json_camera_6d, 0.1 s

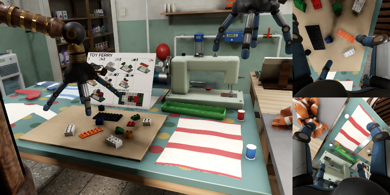R 341 -163 737, 5 94 35, -87 -13 48, 195, tips 0 -110 179, 109 0 179, 0 109 179, -109 0 179. L -249 30 918, 5 93 35, 39 31 -87, 115, tips 0 73 179, 146 0 158, 0 -62 179, -146 0 157. Camera 1225, -5 -94 -35
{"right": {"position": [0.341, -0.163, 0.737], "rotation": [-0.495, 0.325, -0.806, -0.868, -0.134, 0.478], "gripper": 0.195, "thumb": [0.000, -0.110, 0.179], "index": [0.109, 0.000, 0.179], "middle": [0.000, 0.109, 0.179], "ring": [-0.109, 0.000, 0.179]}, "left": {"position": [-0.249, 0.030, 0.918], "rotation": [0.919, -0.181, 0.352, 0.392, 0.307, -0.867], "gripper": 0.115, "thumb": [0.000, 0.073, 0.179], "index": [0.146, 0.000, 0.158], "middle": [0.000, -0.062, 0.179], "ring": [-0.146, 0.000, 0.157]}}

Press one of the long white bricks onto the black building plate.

{"right": {"position": [0.341, -0.163, 0.737], "rotation": [-0.496, 0.325, -0.805, -0.867, -0.136, 0.479], "gripper": 0.195, "thumb": [0.000, -0.110, 0.179], "index": [0.109, 0.000, 0.179], "middle": [0.000, 0.109, 0.179], "ring": [-0.109, 0.000, 0.179]}, "left": {"position": [-0.276, 0.056, 0.920], "rotation": [0.949, -0.154, 0.275, 0.311, 0.320, -0.895], "gripper": 0.096, "thumb": [0.000, 0.062, 0.179], "index": [0.146, 0.000, 0.157], "middle": [0.000, -0.050, 0.179], "ring": [-0.145, 0.000, 0.158]}}
